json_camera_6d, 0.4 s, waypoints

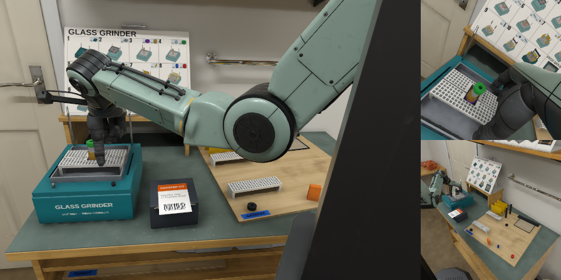R -280 22 725, -9 89 44, -12 -45 89, 66, tips 19 1 150, 25 116 151, 7 57 115, -13 49 79. Base. Camera 509, 5 -90 -44
{"arm": {"position": [-0.280, 0.022, 0.725], "rotation": [-0.989, -0.029, -0.144, -0.116, -0.446, 0.887], "gripper": 0.066, "thumb": [0.019, 0.001, 0.150], "index": [0.025, 0.116, 0.151], "middle": [0.007, 0.057, 0.115], "ring": [-0.013, 0.049, 0.079]}, "base": [0.000, 0.000, 0.000]}

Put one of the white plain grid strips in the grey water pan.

{"arm": {"position": [-0.280, 0.022, 0.725], "rotation": [-0.989, -0.029, -0.144, -0.116, -0.447, 0.887], "gripper": 0.083, "thumb": [0.020, -0.013, 0.148], "index": [0.020, 0.125, 0.148], "middle": [0.008, 0.052, 0.090], "ring": [-0.013, 0.049, 0.080]}, "base": [0.000, 0.000, 0.000]}
